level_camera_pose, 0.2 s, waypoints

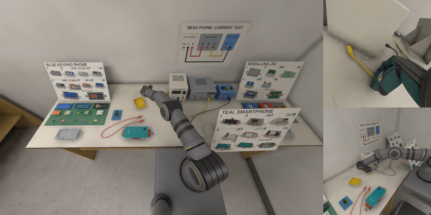R 8 737 566, 5 97 25, 99 0 -17, 0, tips 15 31 90, 16 42 92, 5 37 55. Base. Camera 737, 0 82 57, 100 0 0
R502684391505597525599500483000t500500500i500500500m500500500 B500500500

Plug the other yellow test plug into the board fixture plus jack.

R492684386501597526600500499000t500504498i501496497m500500499
